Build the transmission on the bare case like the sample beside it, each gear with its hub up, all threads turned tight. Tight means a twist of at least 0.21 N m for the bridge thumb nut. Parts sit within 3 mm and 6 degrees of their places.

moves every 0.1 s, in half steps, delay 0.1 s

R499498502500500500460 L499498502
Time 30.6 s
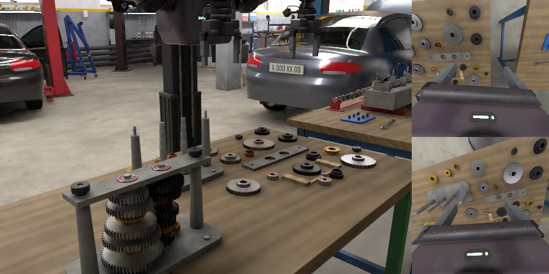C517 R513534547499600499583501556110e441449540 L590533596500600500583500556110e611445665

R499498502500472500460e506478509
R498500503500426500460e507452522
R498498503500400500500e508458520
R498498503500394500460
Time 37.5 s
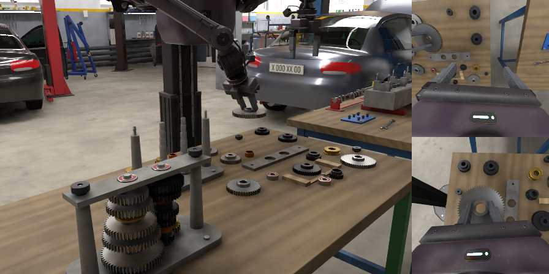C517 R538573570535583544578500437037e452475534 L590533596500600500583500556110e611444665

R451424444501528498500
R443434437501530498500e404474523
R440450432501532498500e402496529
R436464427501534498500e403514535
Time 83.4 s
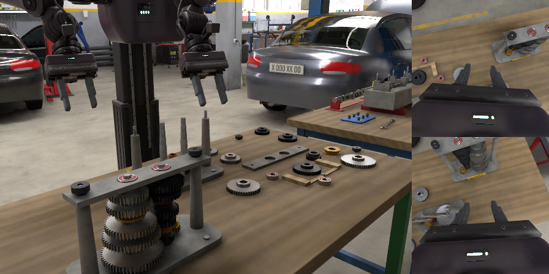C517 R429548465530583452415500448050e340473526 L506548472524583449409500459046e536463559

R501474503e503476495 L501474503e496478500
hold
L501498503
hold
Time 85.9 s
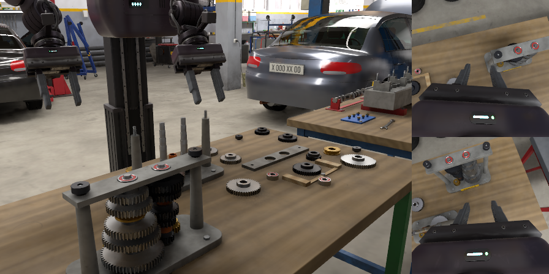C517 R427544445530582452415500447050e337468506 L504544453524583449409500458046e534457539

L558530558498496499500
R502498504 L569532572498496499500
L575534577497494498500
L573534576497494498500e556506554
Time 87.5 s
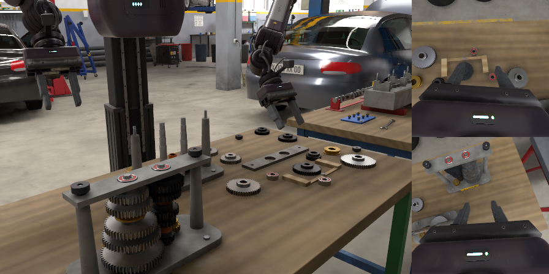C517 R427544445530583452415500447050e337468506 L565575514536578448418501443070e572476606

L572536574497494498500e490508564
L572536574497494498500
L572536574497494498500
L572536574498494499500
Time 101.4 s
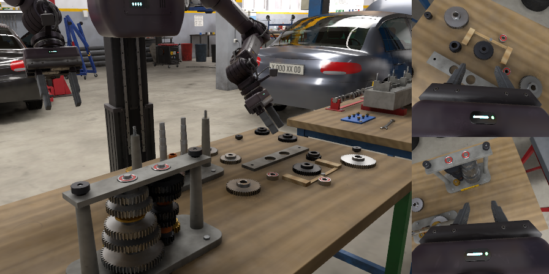C517 R427544445530582452415500447050e337468505 L563585534555580476461499408068e548515632

L590534540501492503500e473510530
L590532540501492503500e483506518
L589532539502494501500e492502509
L577528535502494501500
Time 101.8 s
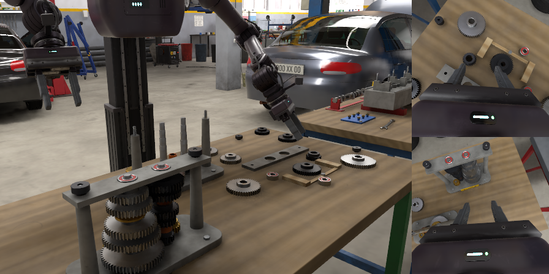C517 R427544445530583452415500447050e337468505 L583593542554582480466500406068e544516638

L558520528501494503500
L534512518
L512504507
hold
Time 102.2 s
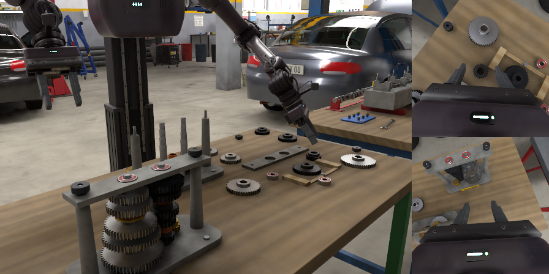C517 R427544445530583452415500447050e337468505 L592596546553583482469500405068e543516638

hold
L499498502
hold
L499502502500500500485
L501514498
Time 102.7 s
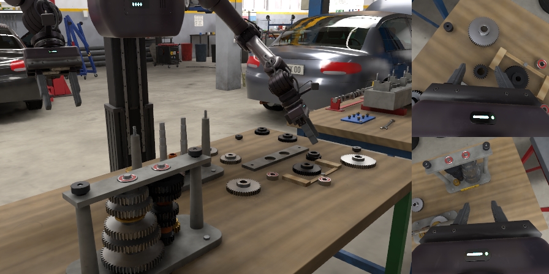C517 R427544445530583452415500447050e337468505 L592596546554583482469500405068e544516638

L500530496
L499538495
L499540497
L500532500
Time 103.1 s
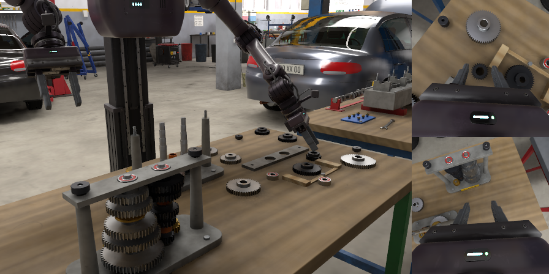C517 R427544445530583452415500447050e337468505 L592604545554583482469500405053e544519634

L499522502
L498510503
hold
hold
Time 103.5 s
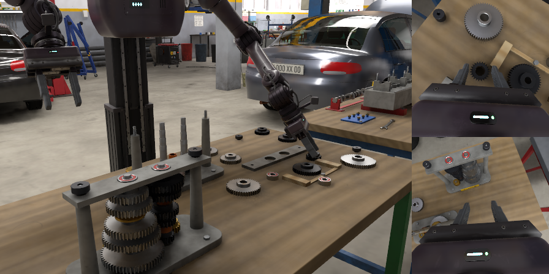C517 R427544445530583452415500447050e337468505 L592607545554583482469500405053e543520633

hold
hold
hold
L500500500
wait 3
L499498502500500500460
L499498502500500500460
L499498502500500500460
hold
hold
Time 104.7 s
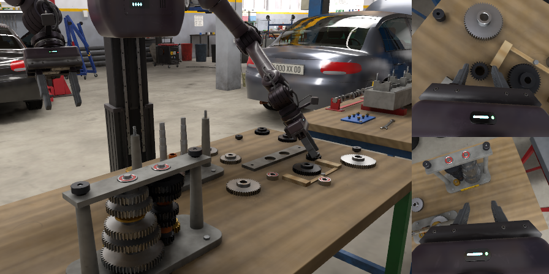C517 R427544445530583452415500447050e337468505 L592607545553583482469500405049e543520633

L499500502500500500460
L499500502500500500490
L499500502498500499490
L497486501498500499490
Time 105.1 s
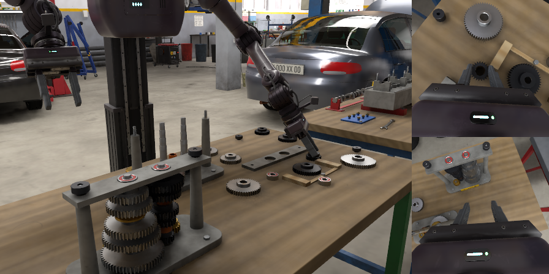C517 R427544445530583452415500447050e337468505 L592607545554582482469500405037e543520633

L493462500500502500500
L478438494500504500500
L455428485500508500500
L436426478500510500500e493496515
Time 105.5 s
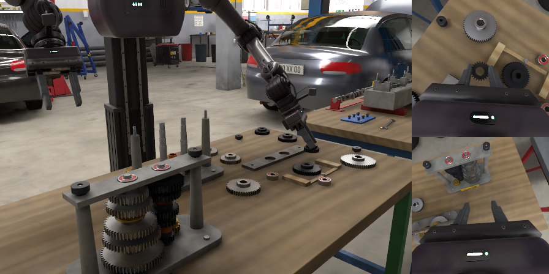C517 R427544445530583452415500447050e337468505 L588598544553583481466500406037e544517636

L427430475500512500500e489502510
L421436472500514500500e491504504
L420442471500514500500e492508498
L415450470500516500500e496512491
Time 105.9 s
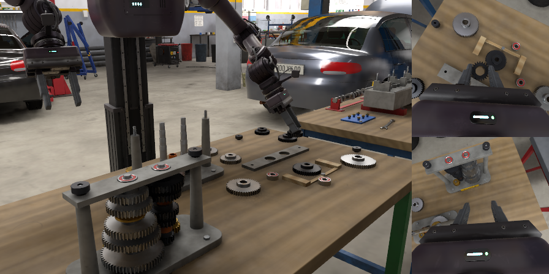C517 R427544445530583452415500447050e337468505 L569582537551583475456500410037e542517638

L412456468500516500500e500514484
L410462467498516499500e504510477
L407466468500516500500e509512470
L405470469500518500500e512510461
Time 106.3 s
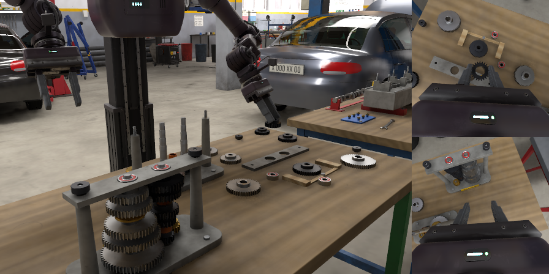C517 R427544445530582452415500447050e337468505 L549573529547582469445500416037e544519633

L406472467500518500500
L405476469499516502500
L403476467499518502500
L403476467500518500500
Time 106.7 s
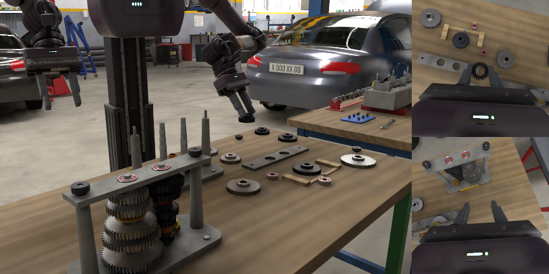C517 R427544445530583452415500447050e337468505 L530568523543582464436500423037e546521625

L403476467500518500500
L403476467499516502500
L405476469499516502500
L405476469500518500500
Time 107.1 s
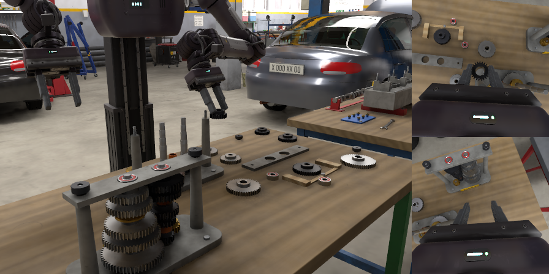C517 R427544445530583452415500447050e337468505 L506562514537582458425500434037e541528606

L406476470500518500500
L418478474499514502500
L439484482499510502500
L464490490500508500500
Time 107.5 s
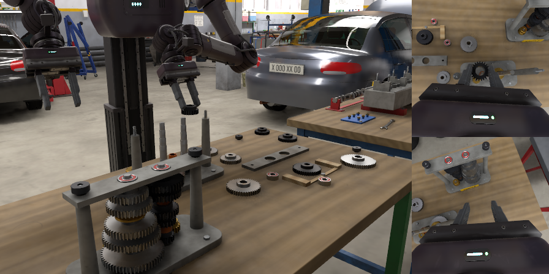C517 R426544445530583452415500447050e337468505 L488558507532583454418500443037e532533593

L488494497
hold
hold
hold
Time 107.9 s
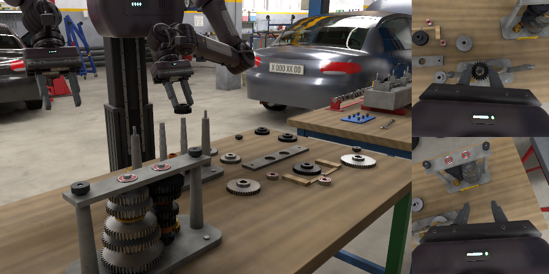C517 R427544445530582452415500447050e337468505 L486558507532583453417500444037e531533592

hold
L501516503
L501536503
L501546503
L501550503
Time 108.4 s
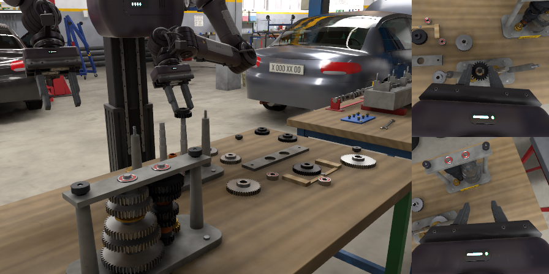C517 R427544445530582452415500447050e337468505 L486562507532583453417500444037e533532591

L500552504
L500552504
L501552503
L501552503
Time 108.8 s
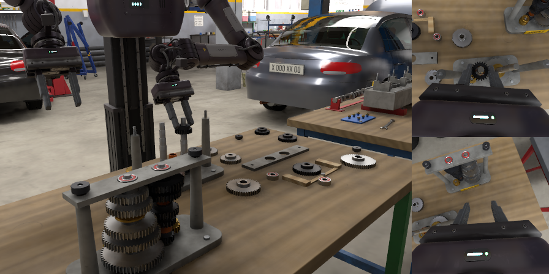C517 R427544445530583452415500447050e337468505 L486575507532582453417500444037e539527586

L501552503
L500550504
L500540504
L501528503
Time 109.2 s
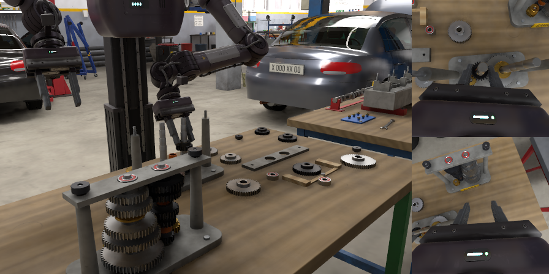C517 R427544445530583452415500447050e337468505 L486587507532582453417500444037e541524581

L501524503
L501520503
L501510503
hold
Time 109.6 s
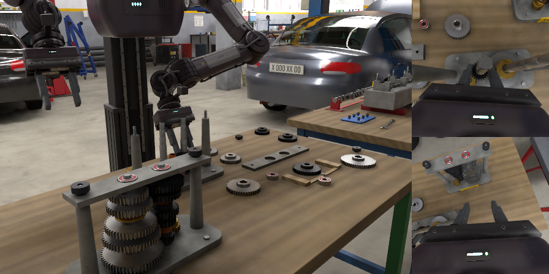C517 R427544445530583452415500447050e337468505 L486592506532583453417500444037e541523578

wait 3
L501498505
hold
hold
L501500505500500500516
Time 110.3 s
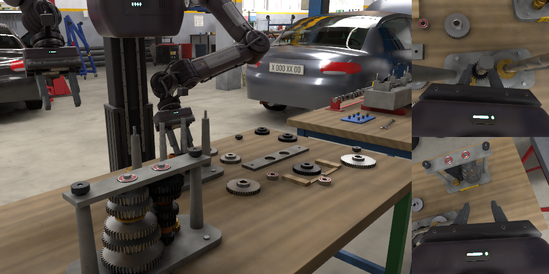C517 R427544445530583452415500447050e337468505 L486592507532583453417500444037e542523578

hold
hold
hold
L501498503
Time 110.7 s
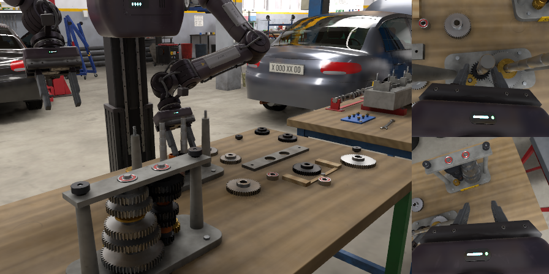C517 R427544445530582452415500447050e337468505 L486592507532583453417500444053e542522578

hold
L500484504
L497460510
L494434510
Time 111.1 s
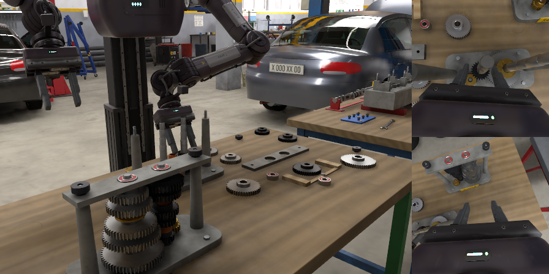C517 R427544445530583452415500447050e337468505 L486590507532583453417500444053e542523579

L495412509
L500400504
L505396503e472530539
L526414506498498499500e486518538
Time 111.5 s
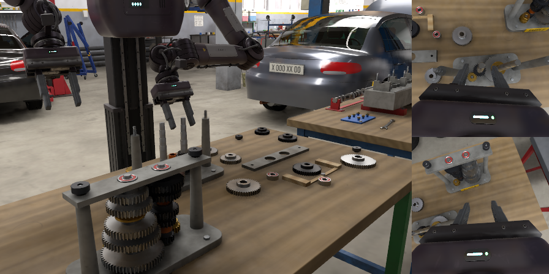C517 R427544445530582452415500447050e337468505 L485567508531583453417500444053e537530591

L563448512497498498500
L590482517497498498500
L600508520497496498500
L601522523
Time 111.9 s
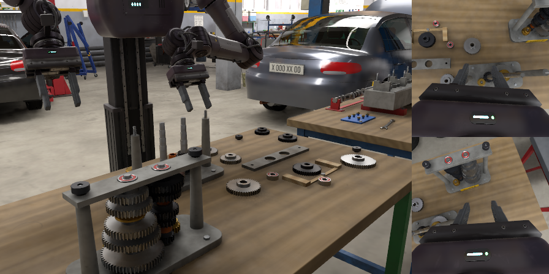C517 R427544445530583452415500447050e337468505 L500561511533582453418500443053e540530601

L600526520497498498500
L598528519498498496500
L600526520498496496500
L601528523497496498500
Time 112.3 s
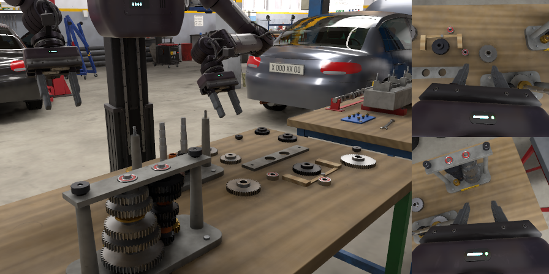C517 R427544445530582452415500447050e337468505 L525568516536580452419500441053e553516618

L602526521
L600526520497498498500
L599528522497496498500
L600526520497496498500
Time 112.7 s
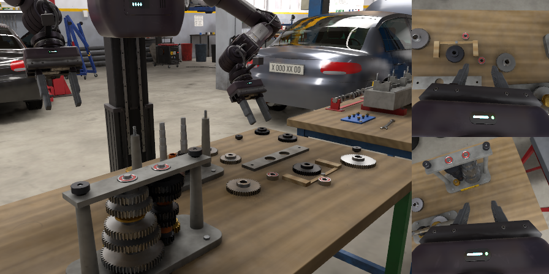C517 R427544445530583452415500447050e337468505 L548574520538578451421500439053e560503626

L599528522
L599528522499498497500
L599526522498496496500
L600526520497496498500
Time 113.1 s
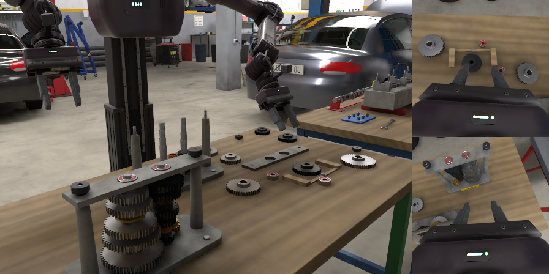C517 R427544445530583452415500447050e337468505 L567580523540577450422500438053e561497629

L598526519497498498500
L600526520497498498500
L597526521497496498500
L597524521
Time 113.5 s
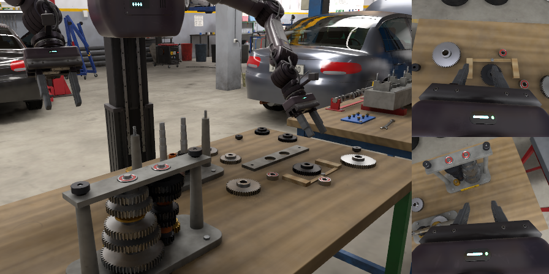C517 R427544445530583452415500447050e337468506 L593587528542575449423500436053e562495630

L597526521498498499500
L597526521498496496500
L595526520
L583522517498498499500
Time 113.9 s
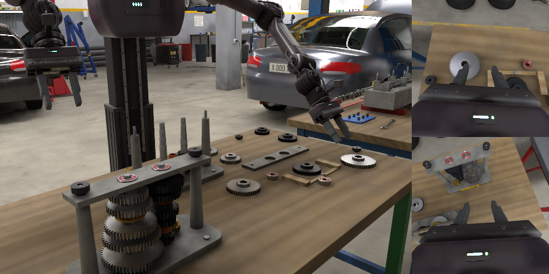C517 R427544445530583452415500447050e337468506 L615593532544574449425500434053e562498627

L562514514498498499500
L539508509
hold
hold
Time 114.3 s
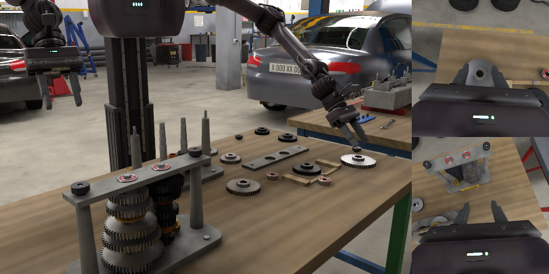C517 R427544445530583452415500447050e337468506 L625596534545573449425500434053e562501624

hold
hold
L499498502498500499500
L499500502
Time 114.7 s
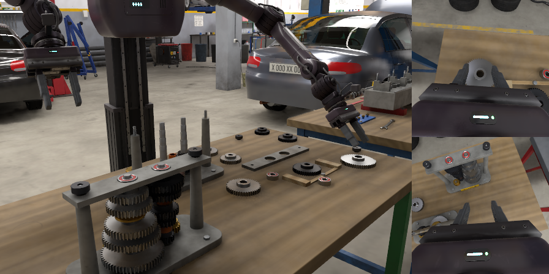C517 R427544445530583452415500447050e337468506 L624596534545573449425500434053e562501624

L498514499
L498530496
L498540499
L498542499
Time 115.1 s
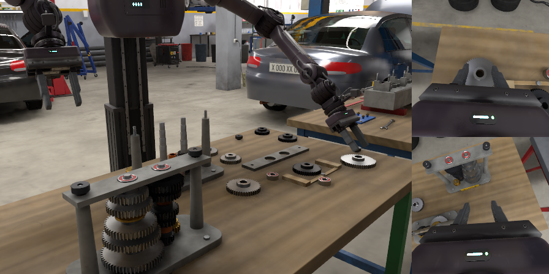C517 R427544445530583452415500447050e337468506 L624602533545573449425500434053e560505621

L497534501
L499522502
L498510503
hold
